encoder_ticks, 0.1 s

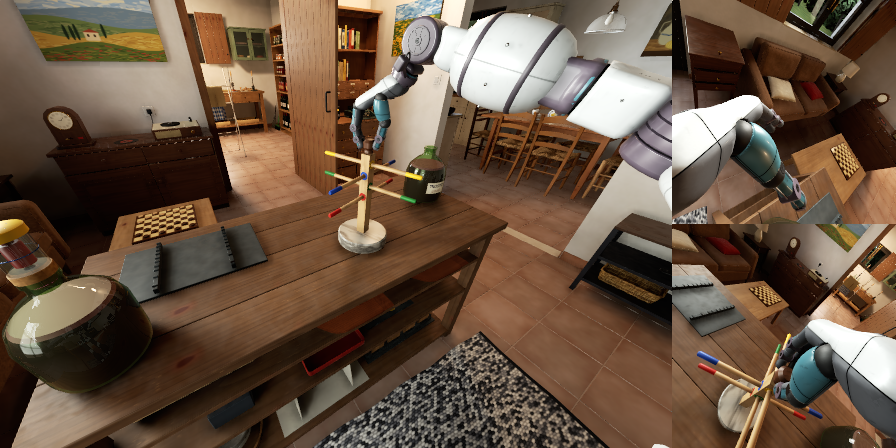R joints 146 62 -96 83 99 -68 -1, 830 -434 342, -1 0 -100, 92 38 -1, 26, tips 21 35 153, 34 79 154, 9 82 154. L joints 56 53 24 127 44 -105 112, 648 532 359, 78 -36 -51, -23 -92 31, 119, tips 21 14 152, 30 -130 154, 6 -130 154. Torso joints 332. Base. Camera 244 -40 522, 75 -37 -55, -44 -90 0
3708,2759,954,2997,3178,1269,2038,26,21,35,153,34,79,154,9,82,154,2684,2656,2324,3497,2544,857,3320,119,21,14,152,30,-130,154,6,-130,154,332,0,0,2048

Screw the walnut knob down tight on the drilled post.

3735,2760,923,3066,3011,1248,2360,11,25,68,140,31,63,149,8,65,147,2682,2655,2324,3498,2542,858,3320,119,21,13,152,30,-130,154,6,-130,154,334,0,0,2048
